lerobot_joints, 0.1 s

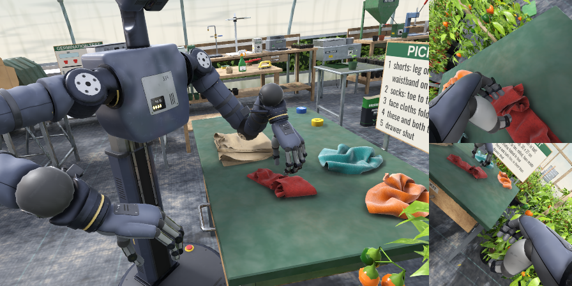R joints 32 92 -45 112 123 -44 -55, 433 -351 939, 8 12 -99, 55 82 14, 48, tips 15 16 124, 21 79 126, 4 78 125, -13 79 122, -28 81 109. L joints 25 23 -24 123 34 -102 12, 464 135 901, -11 6 -99, -87 48 12, 40, tips 15 -19 124, 21 -74 125, 4 -74 125, -12 -75 122, -27 -77 109. Torso joints 686. Base. Camera 794 -590 1317, -58 72 -38, 80 60 -9
{"right_j1.pos": 31.6, "right_j2.pos": 91.9, "right_j3.pos": -45.4, "right_j4.pos": 111.5, "right_j5.pos": 122.9, "right_j6.pos": -43.6, "right_j7.pos": -54.8, "right_grip.pos": 50, "right_thumb_x.pos": 14.8, "right_thumb_y.pos": 15.6, "right_thumb_z.pos": 124.2, "right_index_x.pos": 21.4, "right_index_y.pos": 78.6, "right_index_z.pos": 125.7, "right_middle_x.pos": 3.7, "right_middle_y.pos": 78.4, "right_middle_z.pos": 125.2, "right_ring_x.pos": -12.5, "right_ring_y.pos": 78.9, "right_ring_z.pos": 121.7, "right_little_x.pos": -27.5, "right_little_y.pos": 80.8, "right_little_z.pos": 109.1, "left_j1.pos": 25.1, "left_j2.pos": 23.0, "left_j3.pos": -23.8, "left_j4.pos": 122.6, "left_j5.pos": 33.5, "left_j6.pos": -101.8, "left_j7.pos": 11.6, "left_grip.pos": 42, "left_thumb_x.pos": 14.9, "left_thumb_y.pos": -19.1, "left_thumb_z.pos": 124.1, "left_index_x.pos": 20.9, "left_index_y.pos": -74.2, "left_index_z.pos": 125.5, "left_middle_x.pos": 3.8, "left_middle_y.pos": -74.3, "left_middle_z.pos": 124.9, "left_ring_x.pos": -12.5, "left_ring_y.pos": -74.5, "left_ring_z.pos": 121.6, "left_little_x.pos": -27.4, "left_little_y.pos": -76.6, "left_little_z.pos": 109.1, "t1.pos": 685.7, "forward.pos": 0.0, "left.pos": 0.0, "turn_left.pos": 0.0}

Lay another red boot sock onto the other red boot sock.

{"right_j1.pos": 31.6, "right_j2.pos": 92.0, "right_j3.pos": -45.4, "right_j4.pos": 111.6, "right_j5.pos": 123.0, "right_j6.pos": -43.6, "right_j7.pos": -54.8, "right_grip.pos": 50, "right_thumb_x.pos": 14.9, "right_thumb_y.pos": 15.6, "right_thumb_z.pos": 124.2, "right_index_x.pos": 21.4, "right_index_y.pos": 78.5, "right_index_z.pos": 125.8, "right_middle_x.pos": 3.7, "right_middle_y.pos": 78.5, "right_middle_z.pos": 125.2, "right_ring_x.pos": -12.5, "right_ring_y.pos": 79.1, "right_ring_z.pos": 121.7, "right_little_x.pos": -27.5, "right_little_y.pos": 80.9, "right_little_z.pos": 109.0, "left_j1.pos": 29.1, "left_j2.pos": 21.1, "left_j3.pos": -25.9, "left_j4.pos": 118.2, "left_j5.pos": 34.0, "left_j6.pos": -105.6, "left_j7.pos": 12.0, "left_grip.pos": 42, "left_thumb_x.pos": 14.8, "left_thumb_y.pos": -18.5, "left_thumb_z.pos": 124.2, "left_index_x.pos": 20.9, "left_index_y.pos": -74.2, "left_index_z.pos": 125.5, "left_middle_x.pos": 3.8, "left_middle_y.pos": -74.3, "left_middle_z.pos": 124.8, "left_ring_x.pos": -12.4, "left_ring_y.pos": -74.6, "left_ring_z.pos": 121.6, "left_little_x.pos": -27.0, "left_little_y.pos": -77.3, "left_little_z.pos": 109.7, "t1.pos": 685.7, "forward.pos": 0.0, "left.pos": 0.0, "turn_left.pos": 0.0}
